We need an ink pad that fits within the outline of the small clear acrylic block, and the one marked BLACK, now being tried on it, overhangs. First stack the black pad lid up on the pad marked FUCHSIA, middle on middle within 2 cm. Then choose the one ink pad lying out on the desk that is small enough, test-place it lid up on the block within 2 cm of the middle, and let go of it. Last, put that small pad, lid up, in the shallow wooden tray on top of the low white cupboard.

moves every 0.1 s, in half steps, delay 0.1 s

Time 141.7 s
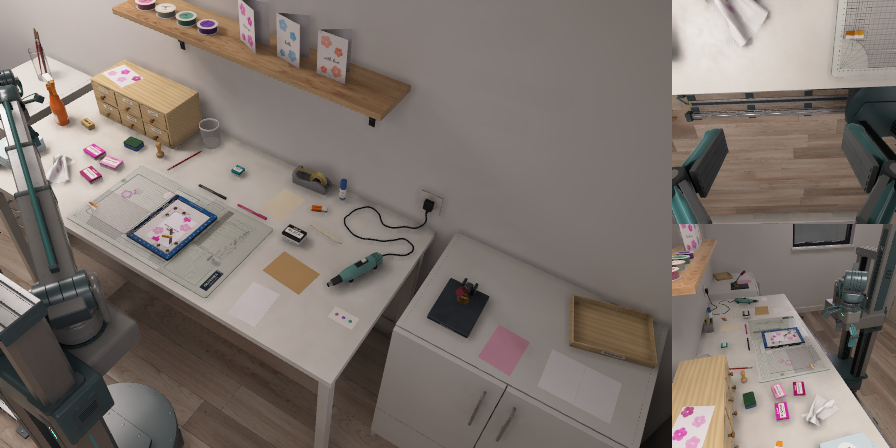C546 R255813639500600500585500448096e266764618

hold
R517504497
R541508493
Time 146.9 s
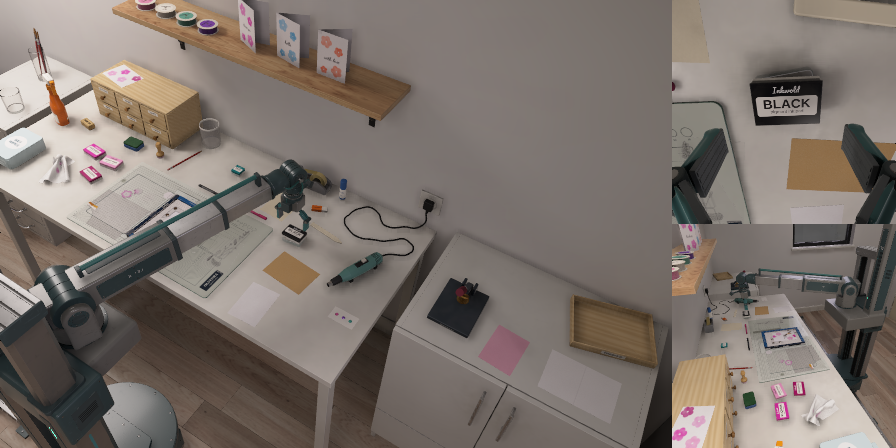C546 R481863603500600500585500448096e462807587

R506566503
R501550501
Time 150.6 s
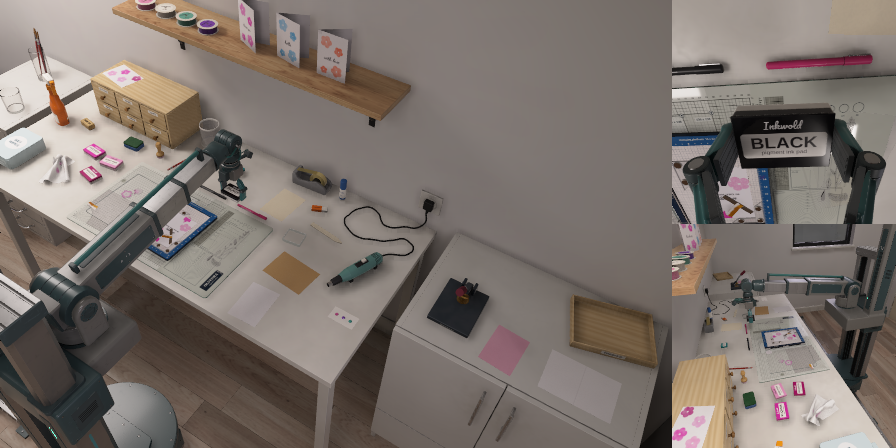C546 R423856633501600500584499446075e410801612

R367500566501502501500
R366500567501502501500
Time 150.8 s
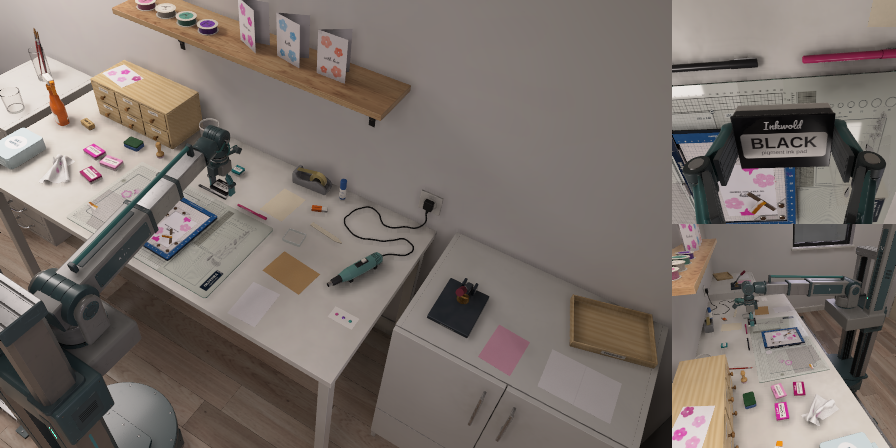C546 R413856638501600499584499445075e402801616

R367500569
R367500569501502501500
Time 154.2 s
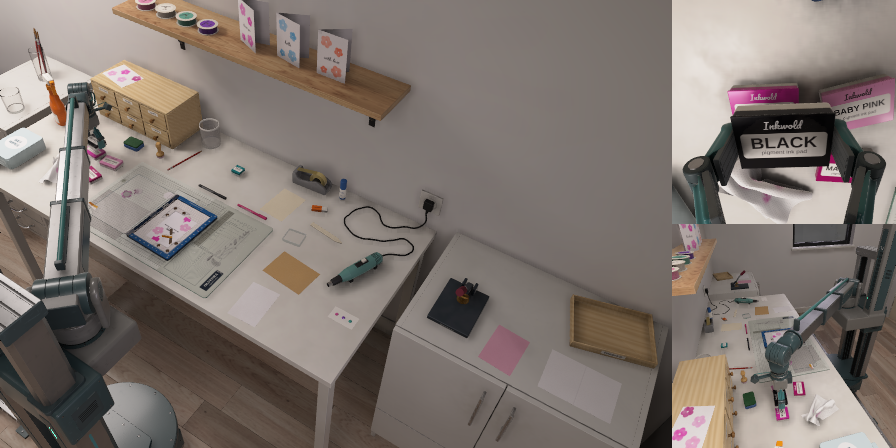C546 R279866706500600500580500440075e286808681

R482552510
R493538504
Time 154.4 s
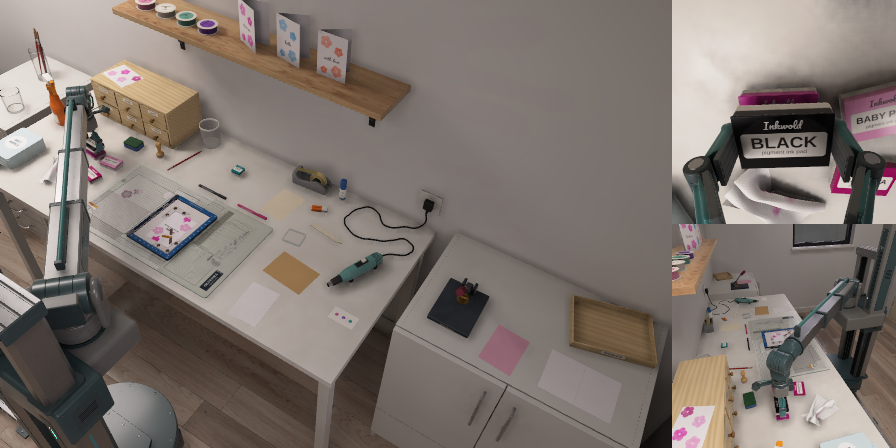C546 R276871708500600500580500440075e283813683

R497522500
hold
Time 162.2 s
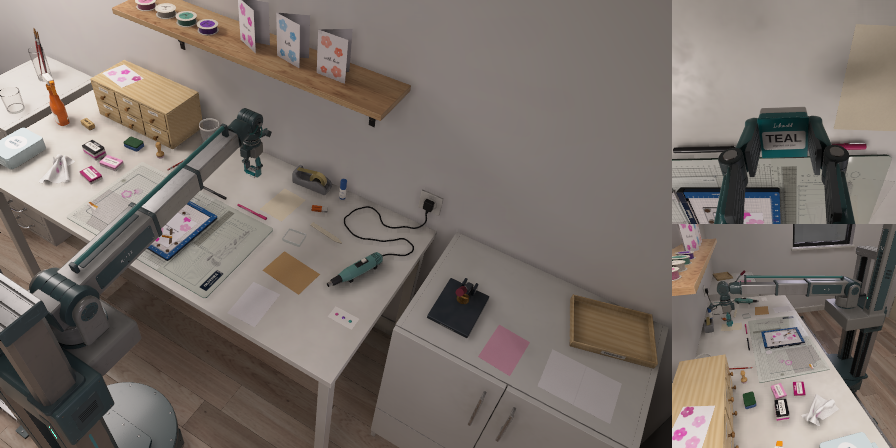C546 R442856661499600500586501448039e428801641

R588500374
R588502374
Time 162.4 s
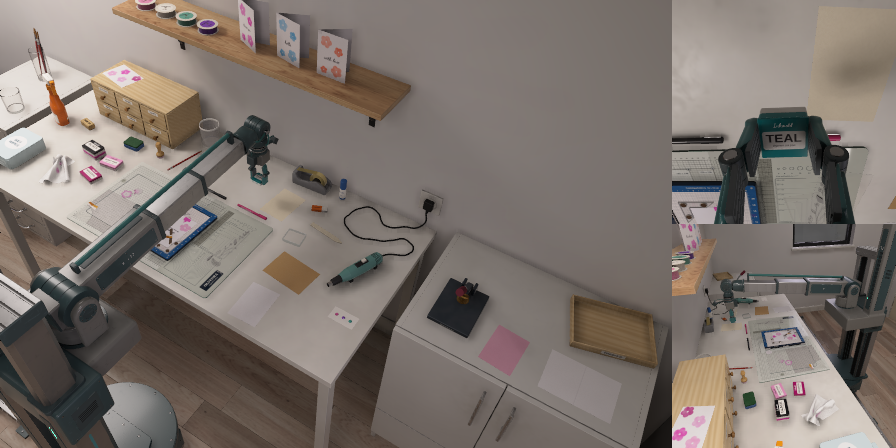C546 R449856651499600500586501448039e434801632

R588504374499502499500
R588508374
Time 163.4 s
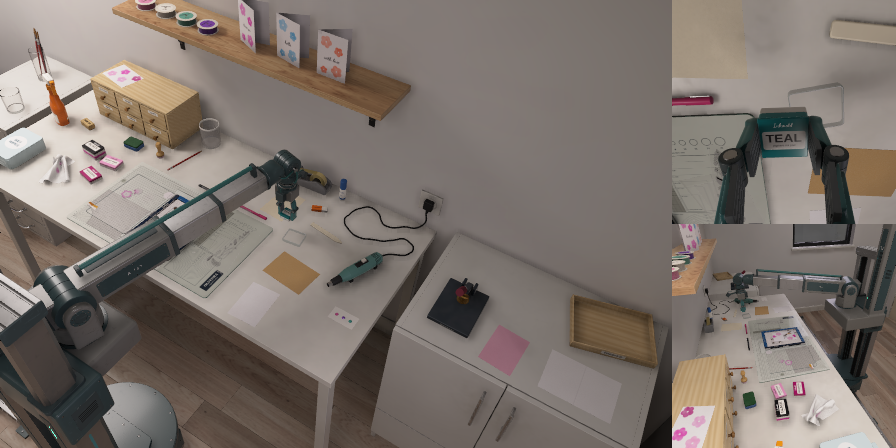C546 R476860613500600500585500447039e457805596

hold
hold
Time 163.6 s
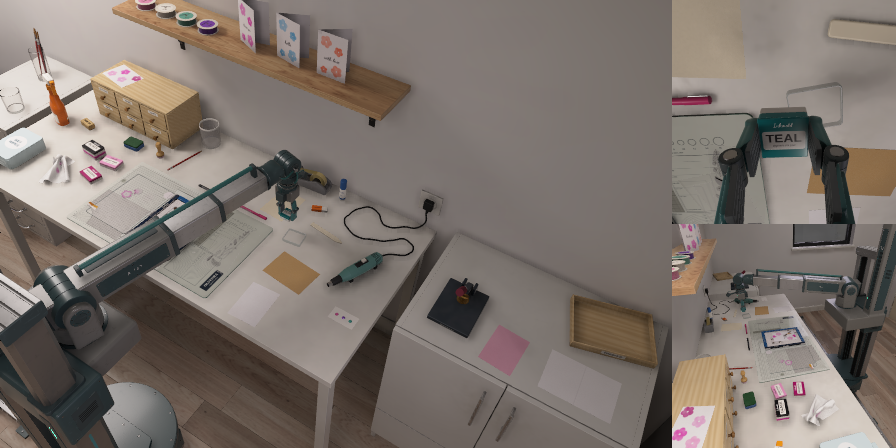C546 R476860612500600500585500447039e457805596

R510510487500496500500
R520522474500490500500
R531544457500482500500
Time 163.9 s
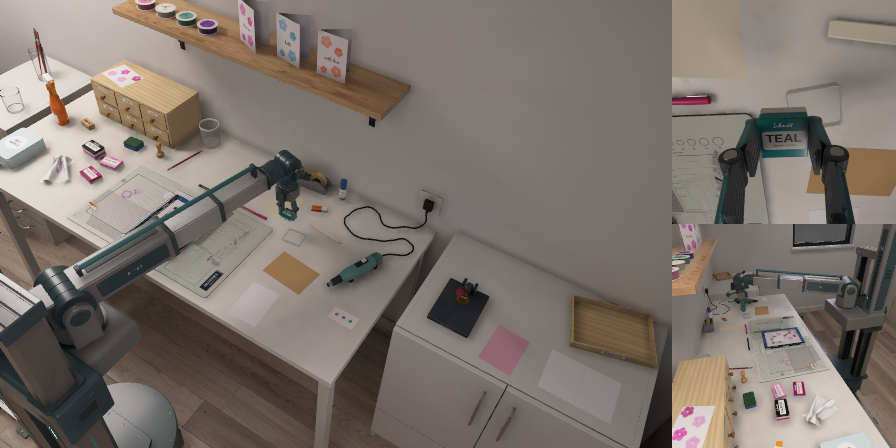C546 R476860612500600500585500448039e458805595

R536558449500478500500
R532566456500480500500
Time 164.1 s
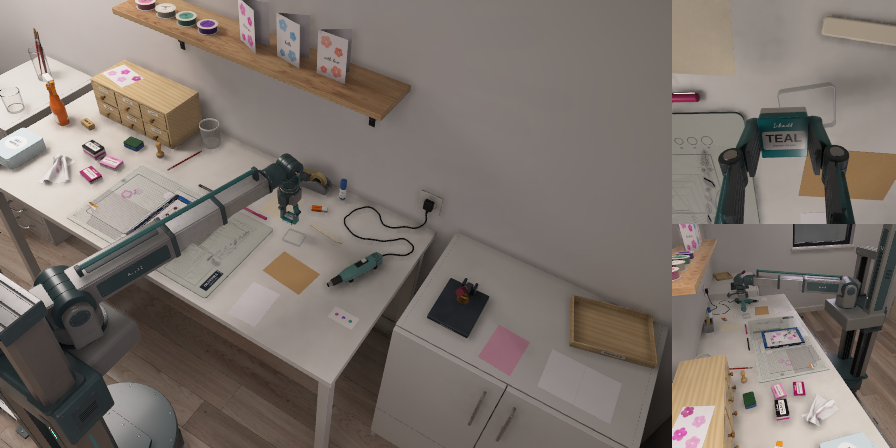C546 R478862609500600500587500451039e460807593

R522562469
R510550484
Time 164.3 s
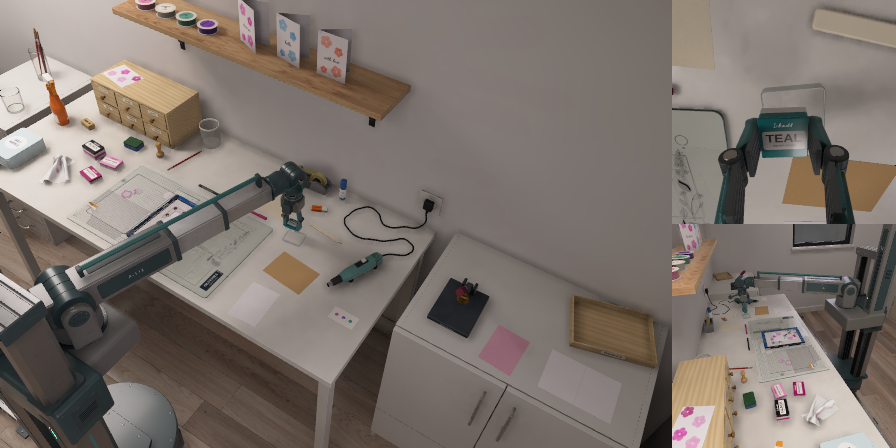C546 R481868605500600500590500457039e462812589

R504538493
R503522497
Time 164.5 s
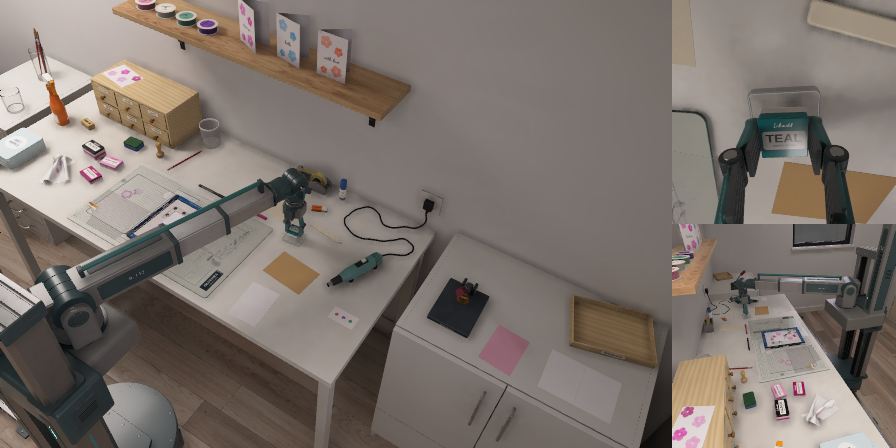C546 R482872603500600500591500459039e463816588

hold
R500504500
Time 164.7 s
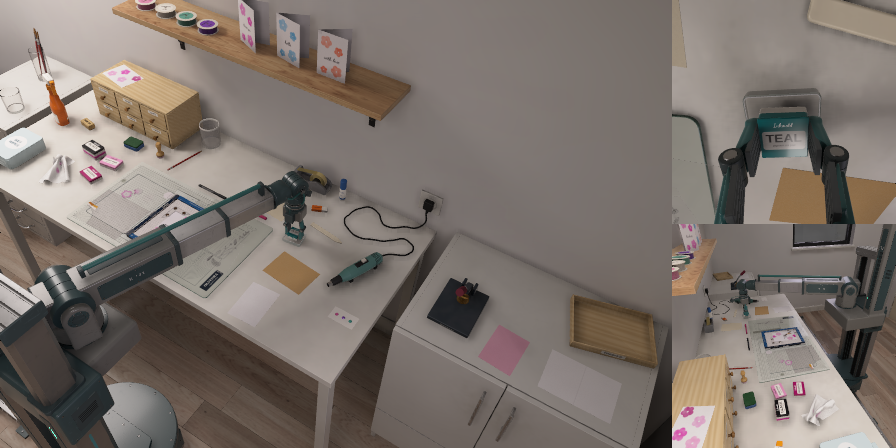C546 R482874603500600500591500459039e463818588

hold
hold
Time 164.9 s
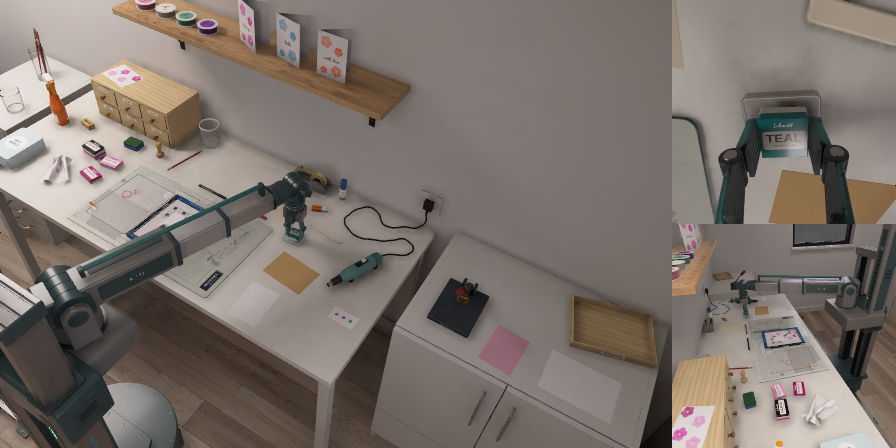C546 R483875603500600500591500459039e463818588

R500500500500498500529
hold
hold
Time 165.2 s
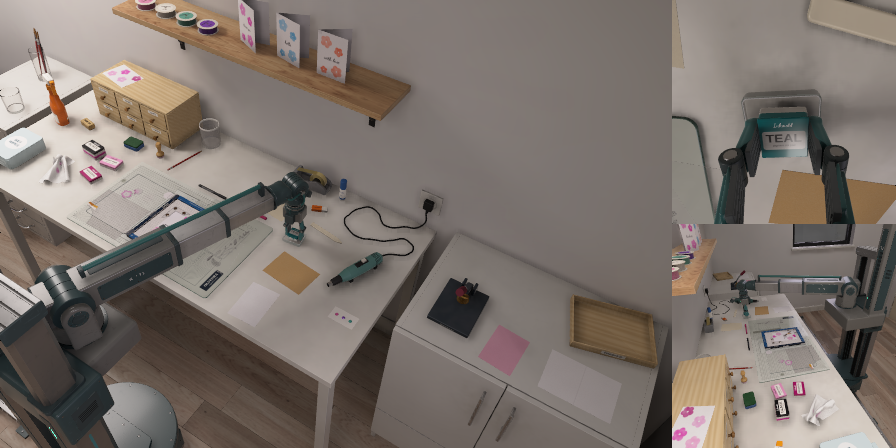C546 R483875603500600500591500459039e463818587

R500500500500500500500
hold
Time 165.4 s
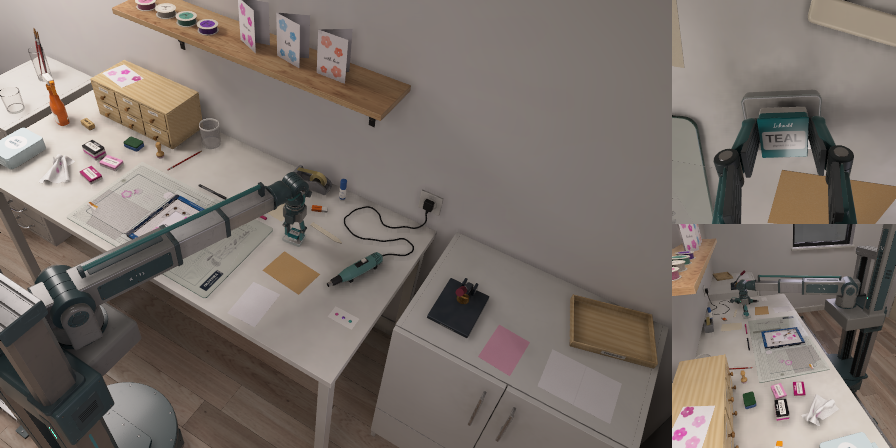C546 R483875603500600500592500460049e463818587

hold
hold
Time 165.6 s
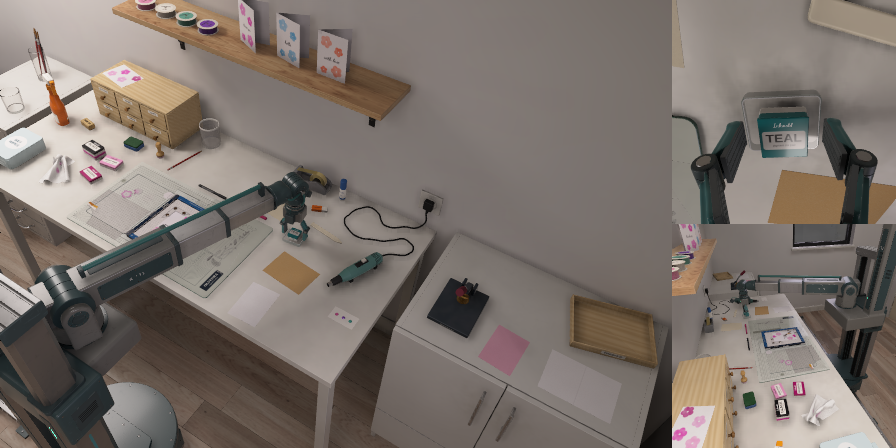C546 R483875603500600500591500460068e463818587

hold
R500488500
R500464500
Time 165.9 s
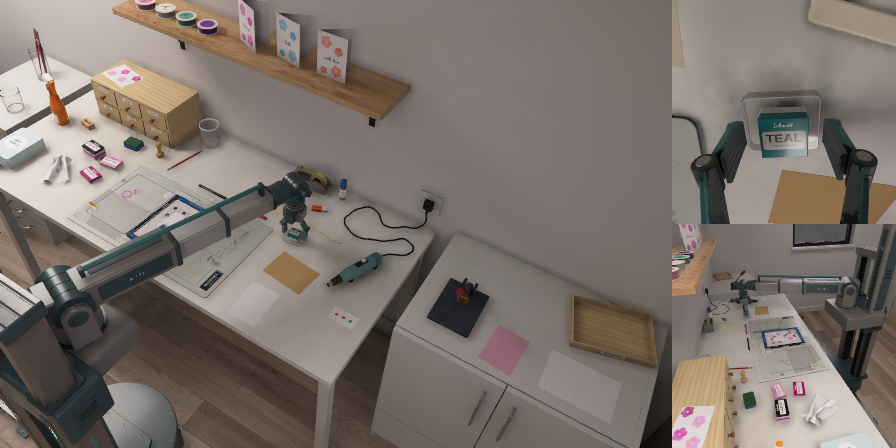C546 R483875603500600500591500459068e463818587

R500440500
R500426500
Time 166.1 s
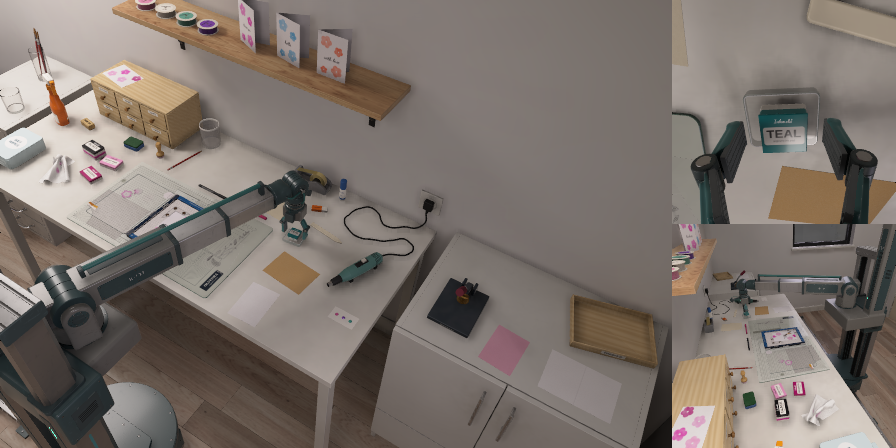C546 R483872603500600500591500459068e463817587

R500436500
R500460500
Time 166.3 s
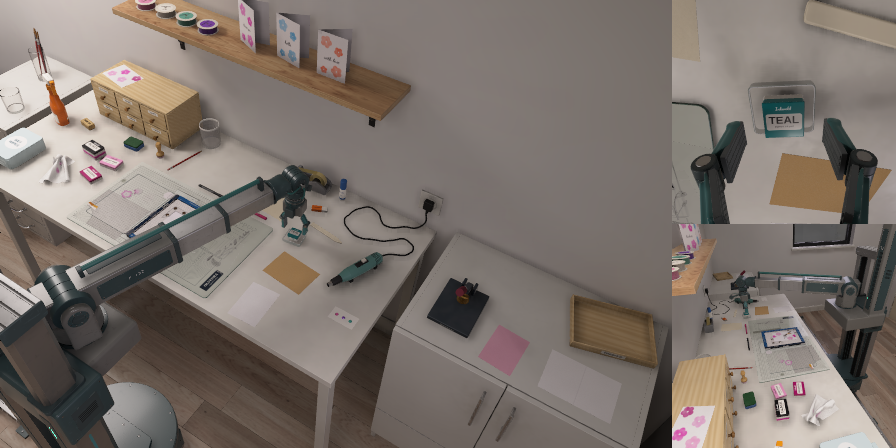C546 R483866603500600500591500459068e463812587

hold
R500494500
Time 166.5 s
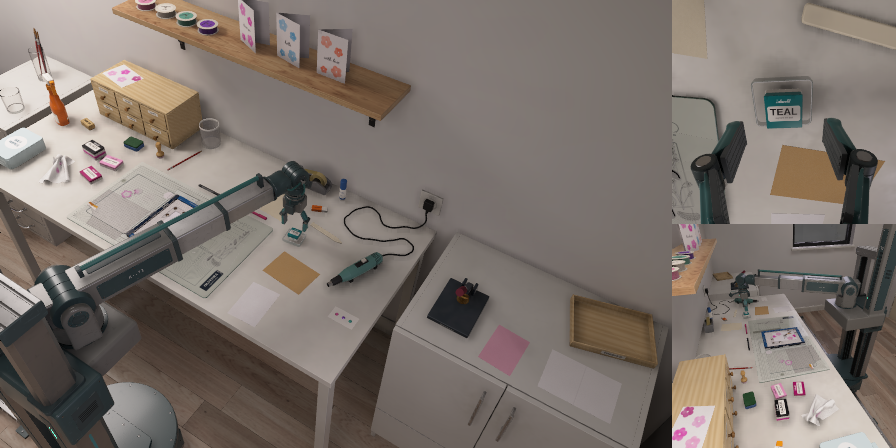C546 R483863603500600500591500459068e463808587

hold
hold
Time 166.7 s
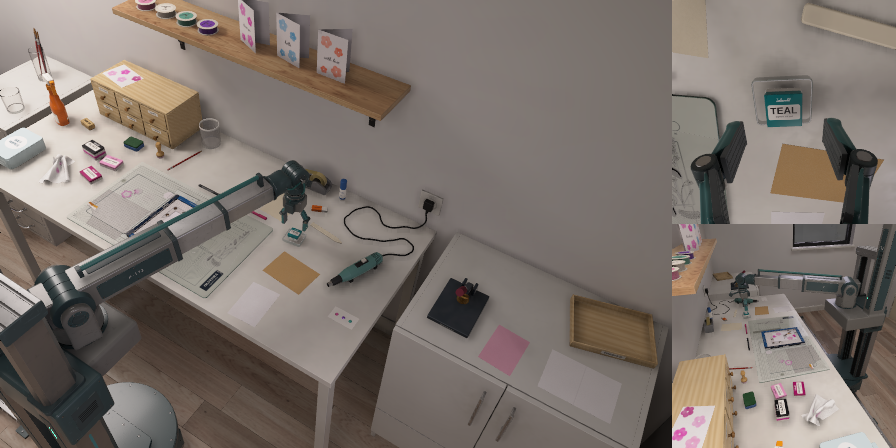C546 R483863603500600500591500459068e463807587

hold
R500520500
R500540500
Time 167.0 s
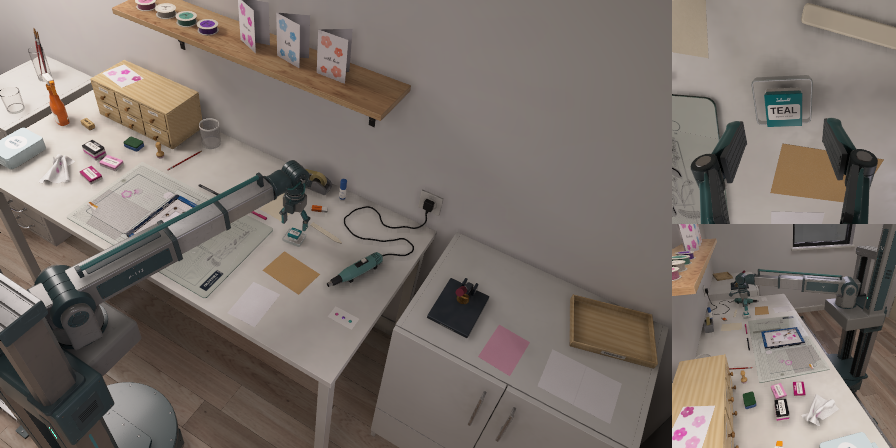C546 R483863603500600500591500459068e463807588

R500556500
R500560500
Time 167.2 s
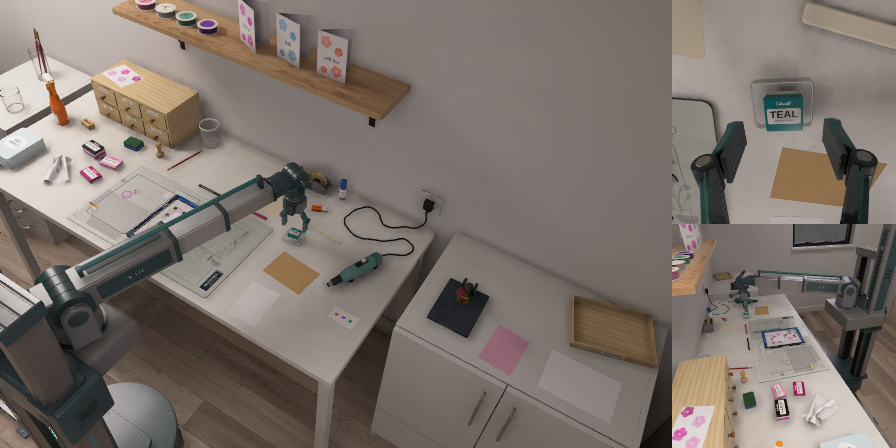C546 R483865603500600500591500459068e463809588

R500550500
R500540500
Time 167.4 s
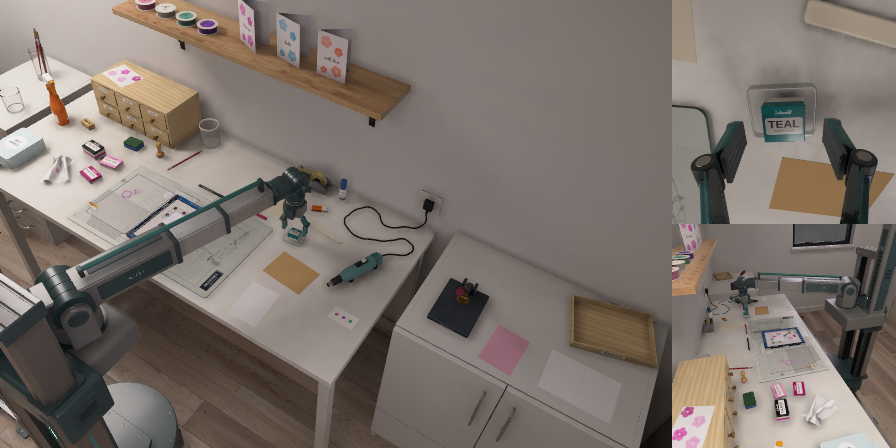C546 R483870603500600500591500459068e463813588

R500524500
hold
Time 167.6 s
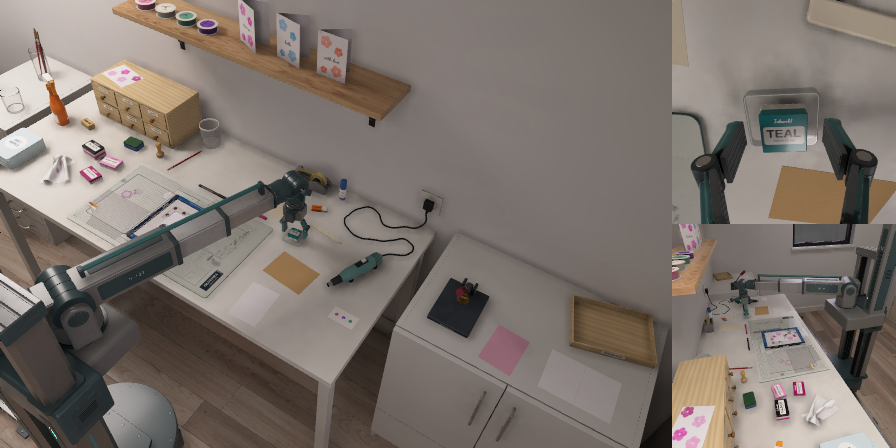C546 R483873603500600500591500459068e463816588

hold
R500502500500500500460
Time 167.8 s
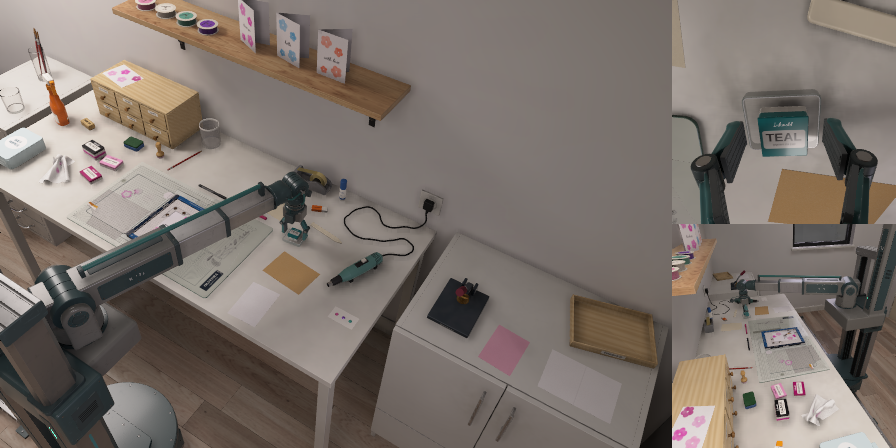C546 R483875603500600500591500459068e463818588

R500500500500500500460
R500500500500500500460
hold
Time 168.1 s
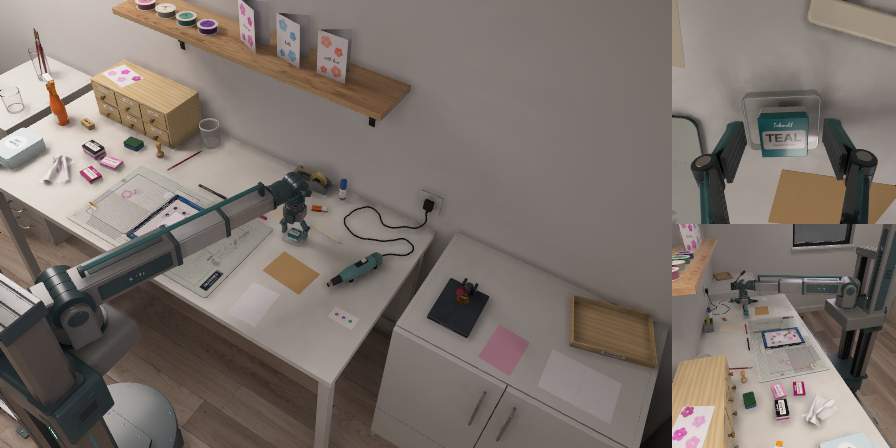C546 R483875603500600500591500459068e463818588

R500500500500500500460
R500500500500500500460
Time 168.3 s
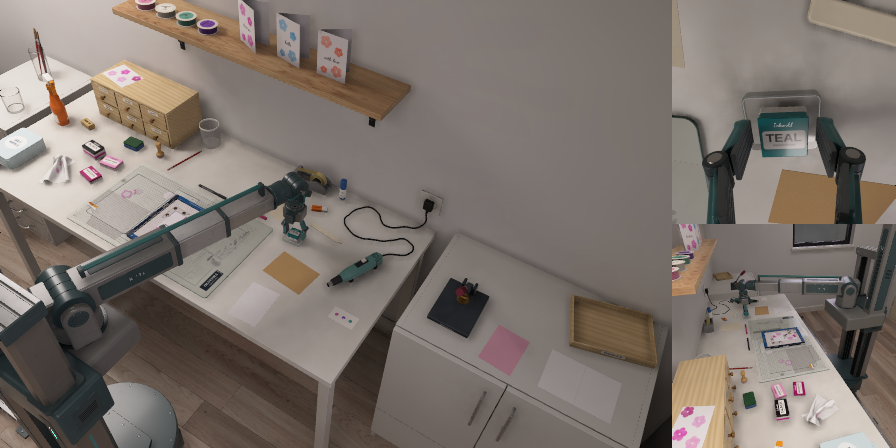C546 R483875603500600500591500459050e463818588

R500500500500500500460
hold
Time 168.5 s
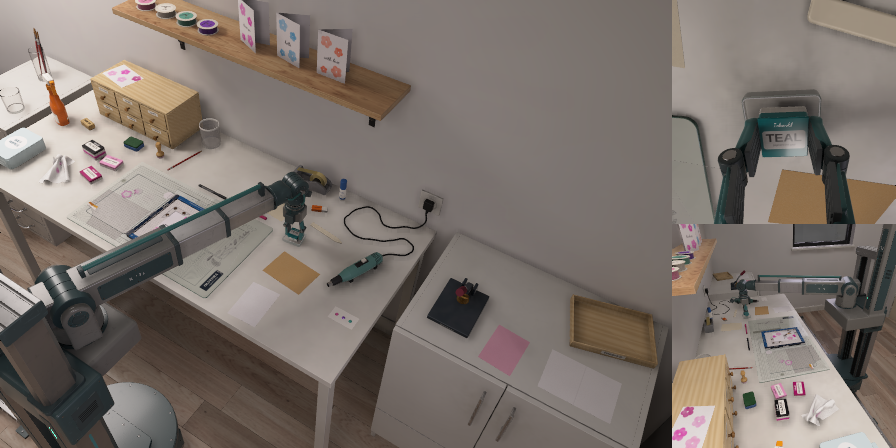C546 R483875603500600500591500459039e463818588

hold
hold
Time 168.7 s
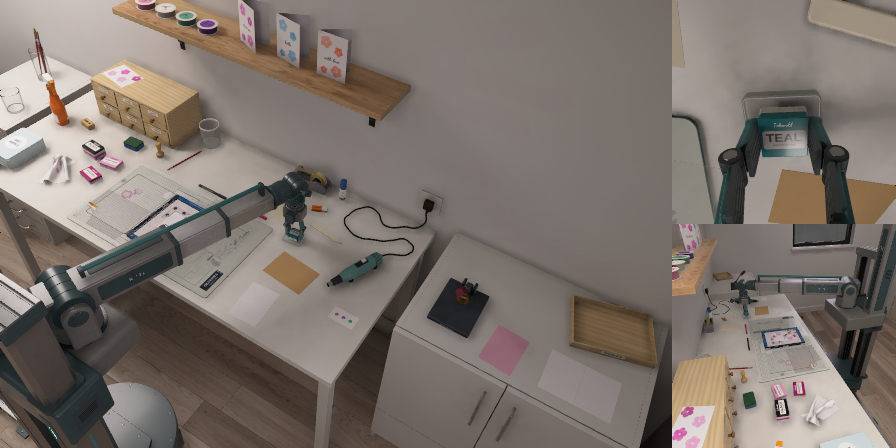C546 R483875603500600500591500459039e463818588

R500484500
R500462500
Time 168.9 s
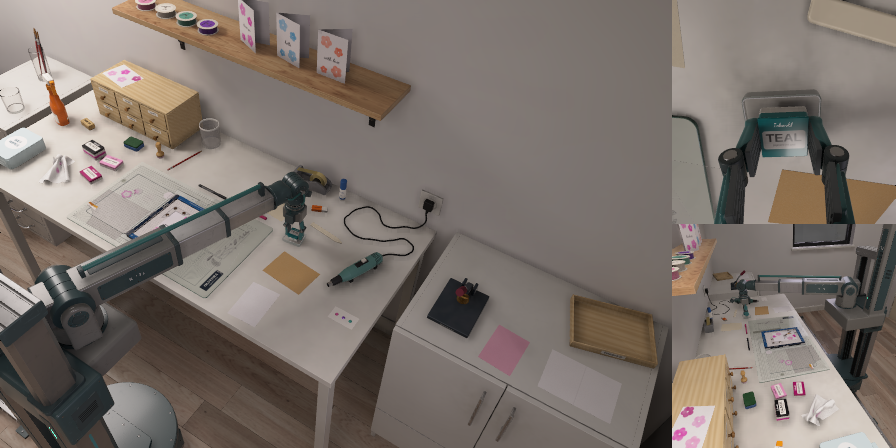C546 R483875603500600500591500459039e463818588

R506430500500498500500
R510404501
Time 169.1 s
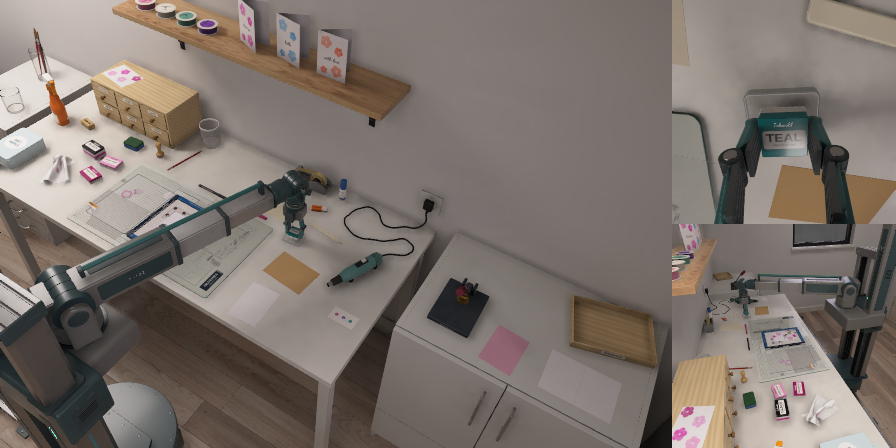C546 R483872603500600500591500459039e463816587

R521384504500496500500
R531376505500494500500
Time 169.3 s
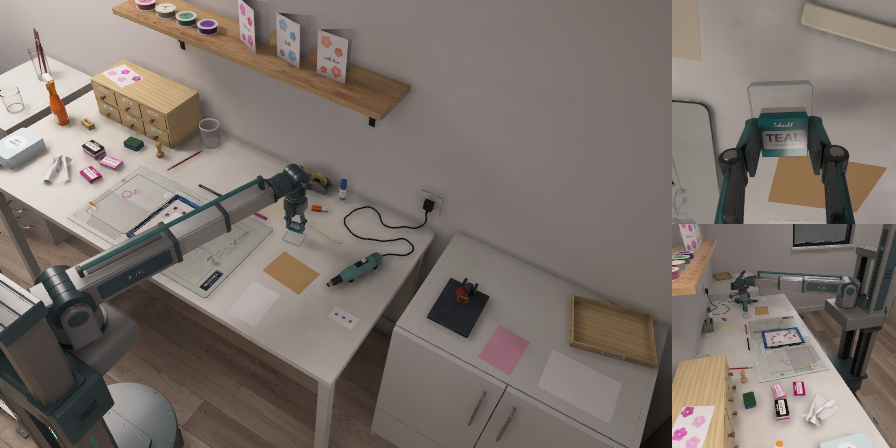C546 R484864603500600500592500460039e464810588

R544374507500490500500
R551376508500488500500
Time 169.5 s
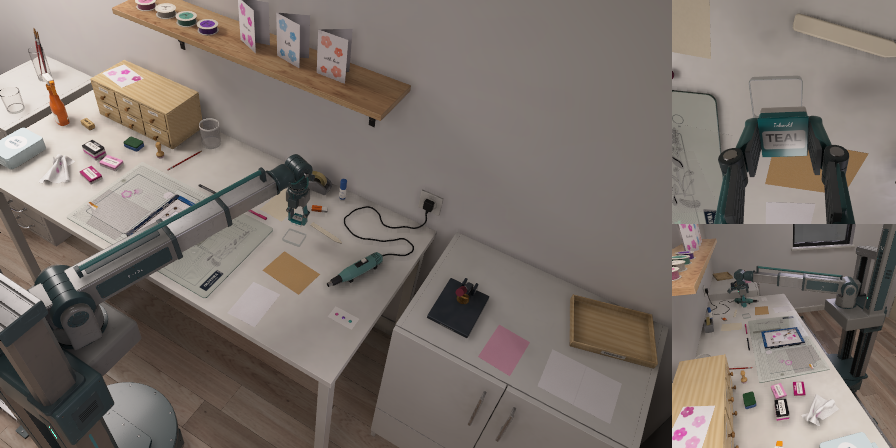C546 R486854604500600500592500462039e466802588

R558376510500488500500
R562378511500488500500
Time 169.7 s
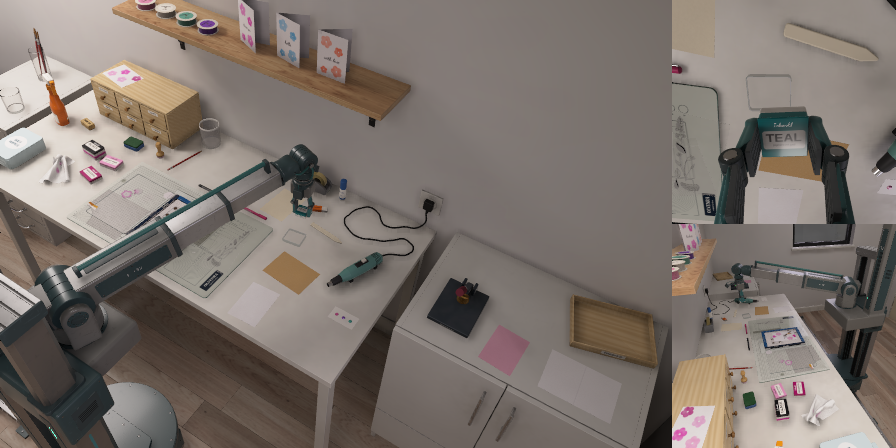C546 R489847604500600500593500464039e470793589

R565382511500488500500
R565388511500490500500
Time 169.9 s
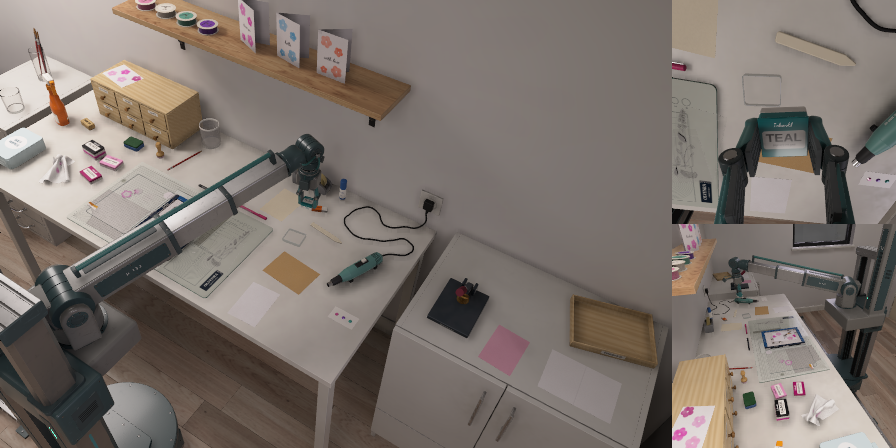C546 R495835605500600500595500468039e474785590

R558404510500492500500
R545424508500494500500
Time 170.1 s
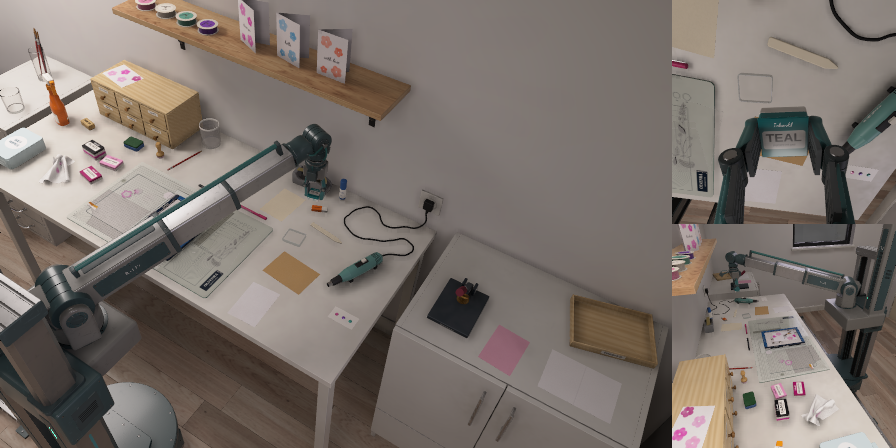C546 R500826606500600500596500471039e479776591

R528452505
hold
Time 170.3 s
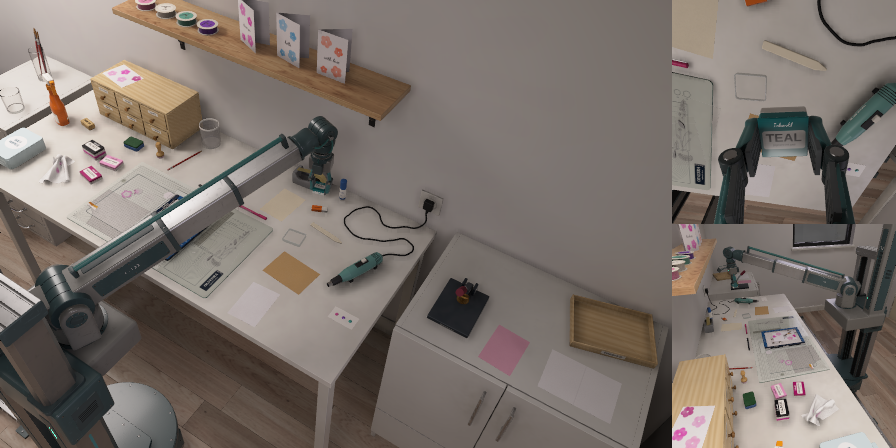C546 R504820607500600500596500472039e484770592

hold
hold
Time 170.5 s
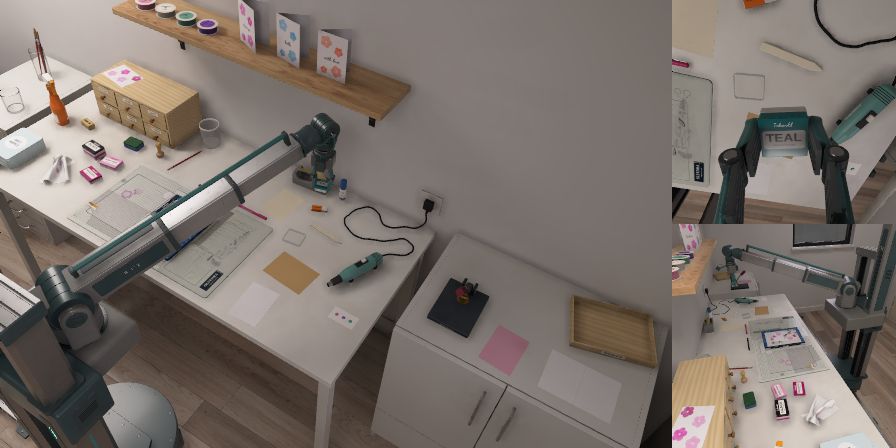C546 R505818607500600500596500473039e485768593

hold
hold
B500497500
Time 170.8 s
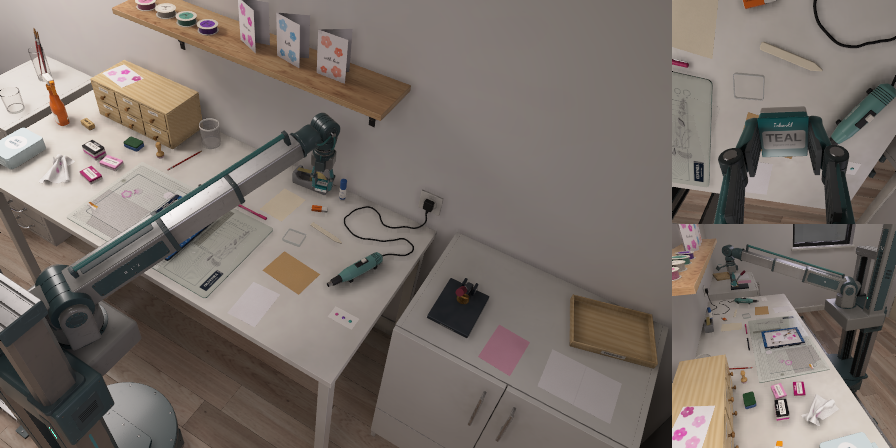C546 R505818607500600500596500473039e485767593

B500493500
B500487500
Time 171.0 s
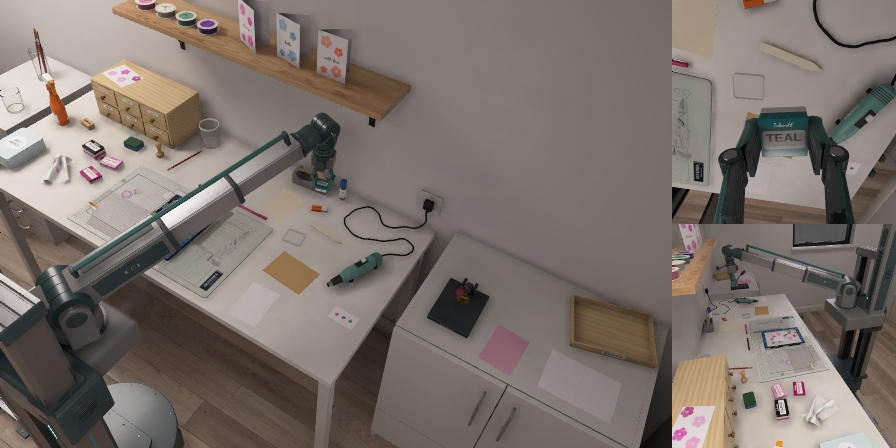C546 R505818607500600500596500473039e486767593

B500481500
B500476499
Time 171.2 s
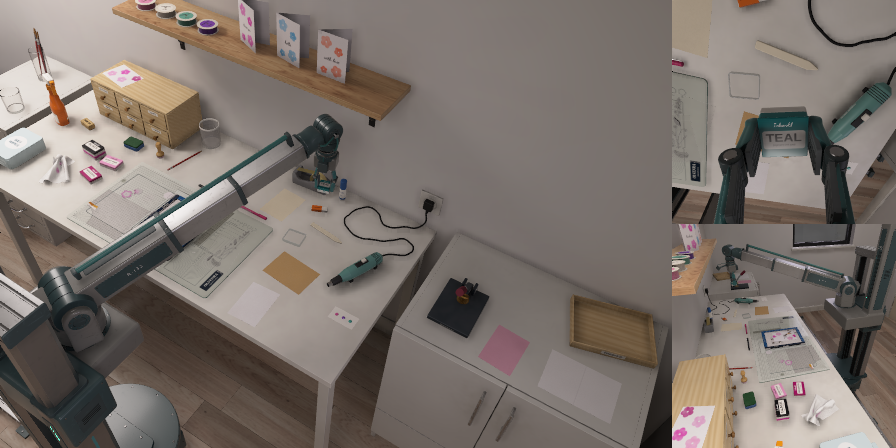C546 R508818605500600500596500473039e488767591

B500471499
B500466499
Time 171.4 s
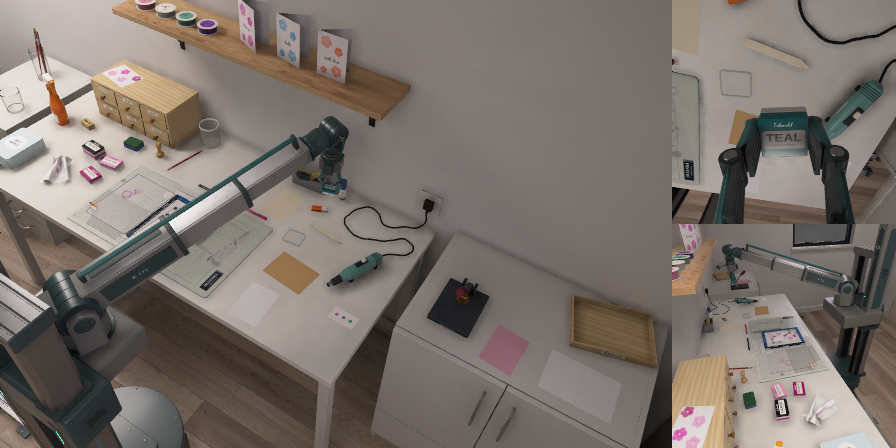C546 R513818602500600500596500472039e492767589

B500461500
B500456500
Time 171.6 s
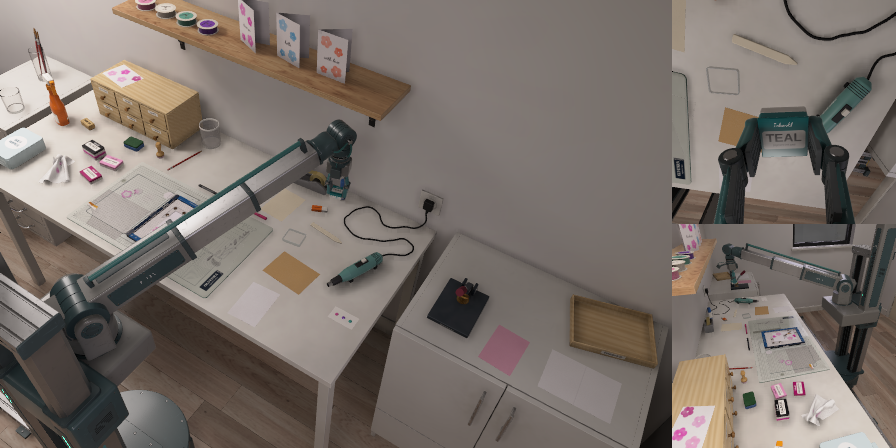C546 R519818598500600500596500472039e498767585

B501452499
B501448499
